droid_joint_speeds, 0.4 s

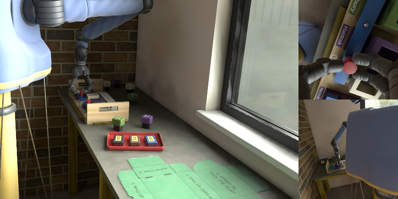R joints 99 31 -127 129 -60 -13 -149, 522 -136 930, 0 1 -100, 88 -48 0, 14, tips 0 -19 158, 15 16 160, -15 19 159. Torso joints 843. Base. Camera -1278 -1197 1518, 91 31 -28, 33 -94 6

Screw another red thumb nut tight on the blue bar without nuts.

[-0.06, 0.03, 0.08, -0.01, -0.08, -0.02, 1.74, 1.00, 0.000, 0.000, 0.000, 0.000, 0.000, 0.000, 0.000, 0.000, 0.000, 0.002, 0.000, 0.000, 0.000]
